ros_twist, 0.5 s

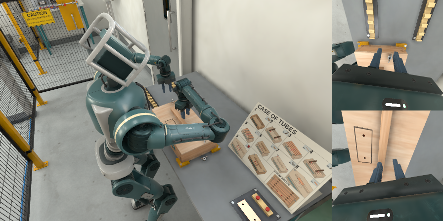R 367 8 159, 5 2 -100, 92 38 5, 30. L 374 265 168, 1 2 -100, 98 -18 0, 32. Base. Camera -36 -741 941, 27 70 -66, 90 -42 -8

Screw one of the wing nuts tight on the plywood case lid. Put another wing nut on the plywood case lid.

right_twist: {linear: {x: 0.003, y: -0.098, z: 0.006}, angular: {x: 0.05, y: -0.06, z: 0.72}}
right_gripper: {position: 0.030}
left_twist: {linear: {x: 0.018, y: -0.082, z: -0.041}, angular: {x: 0.01, y: -0.01, z: -0.15}}
left_gripper: {position: 0.032}
cmd_vel: {linear: {x: 0.000, y: 0.000}, angular: {z: 0.000}}
